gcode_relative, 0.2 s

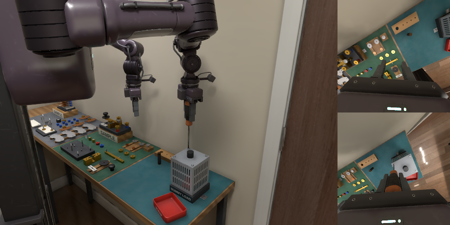R 475 85 294, 0 0 -100, 9 -100 0, 29. L 316 342 247, 0 0 -100, -9 -100 0, 44. Base. Camera 116 -721 647, 30 88 -36, 94 -33 -1

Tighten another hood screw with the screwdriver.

T1 G91 G1 X-0.3 Y-0.5 Z5.4 A0.1 B-0.2 C5.2 S0.3
T2 G91 G1 X0.4 Y0.0 Z-0.1
